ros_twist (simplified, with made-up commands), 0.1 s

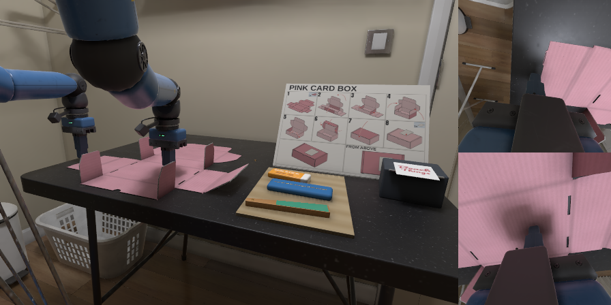R 478 -61 15, 0 0 -100, -1 -100 0, 0. L 476 281 27, 0 0 -100, -1 -100 0, 0. Base. Camera -118 -476 259, 90 35 -26, 36 -93 1

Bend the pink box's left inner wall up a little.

right_twist: {linear: {x: 0.000, y: 0.000, z: 0.000}, angular: {x: 0.00, y: 0.00, z: 0.00}}
right_gripper: {position: 0.000}
left_twist: {linear: {x: 0.000, y: 0.000, z: 0.000}, angular: {x: 0.00, y: 0.00, z: 0.00}}
left_gripper: {position: 0.000}
cmd_vel: {linear: {x: 0.000, y: 0.000}, angular: {z: 0.00}}
